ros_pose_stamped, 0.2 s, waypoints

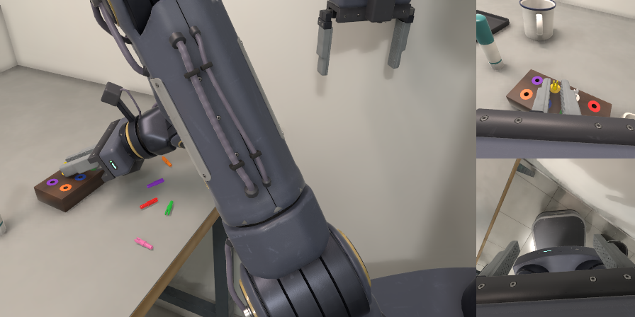R 377 5 199, 0 0 -100, 0 -100 0, 110. L 425 473 43, 28 86 -43, 95 -31 0, 15. Camera -231 340 474, 80 -18 -57, -22 -97 0
right_pose: {position: {x: 0.3769, y: 0.0053, z: 0.1994}, orientation: {x: 1.000, y: 0.000, z: -0.001, w: 0.001}}
right_gripper: {position: 0.1100}
left_pose: {position: {x: 0.4250, y: 0.4725, z: 0.0435}, orientation: {x: -0.684, y: -0.497, z: -0.434, w: 0.313}}
left_gripper: {position: 0.0146}

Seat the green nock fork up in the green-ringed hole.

right_pose: {position: {x: 0.3771, y: 0.0053, z: 0.1990}, orientation: {x: 1.000, y: 0.000, z: -0.001, w: 0.000}}
left_pose: {position: {x: 0.4107, y: 0.4554, z: 0.0635}, orientation: {x: -0.671, y: -0.547, z: -0.435, w: 0.249}}
